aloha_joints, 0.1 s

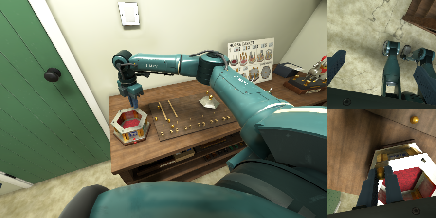R joints 88 26 -89 76 -91 90 121, 541 -129 108, -1 -1 -100, -94 -34 1, 12. L joints -7 130 21 133 127 -71 47, 304 263 233, 1 0 -100, 0 -100 0, 110. Torso joints 372. Base. Head -29 43. Camera 101 -41 484, 63 -36 -69, -49 -87 0
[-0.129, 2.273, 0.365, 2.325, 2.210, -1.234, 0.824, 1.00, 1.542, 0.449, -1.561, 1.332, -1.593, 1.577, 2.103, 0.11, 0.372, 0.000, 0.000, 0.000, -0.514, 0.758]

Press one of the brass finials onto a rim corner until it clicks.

[-0.129, 2.274, 0.366, 2.325, 2.210, -1.234, 0.824, 1.00, 1.538, 0.450, -1.562, 1.331, -1.595, 1.574, 2.103, 0.00, 0.372, 0.000, 0.000, 0.000, -0.513, 0.758]
